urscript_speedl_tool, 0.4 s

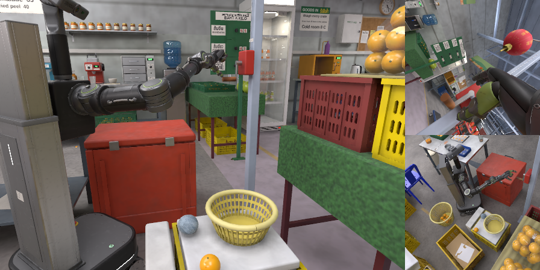R 90 -14 1227, 60 53 60, 5 -77 63, 80, tips 16 1 114, 26 97 111, 6 99 114, -12 46 64, -26 43 59. Camera 969, 0 26 97, 100 1 0

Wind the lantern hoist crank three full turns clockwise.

speedl(in_tool([0.031, -0.009, 0.095, -0.23, 0.06, 0.25]), a=5)
rq_move(73)
set_thumb([0.000, 0.015, 0.001])
set_index([0.000, -0.011, 0.004])
set_middle([0.000, -0.016, 0.000])
set_ring([0.000, 0.000, 0.000])
set_little([0.000, 0.000, 0.000])
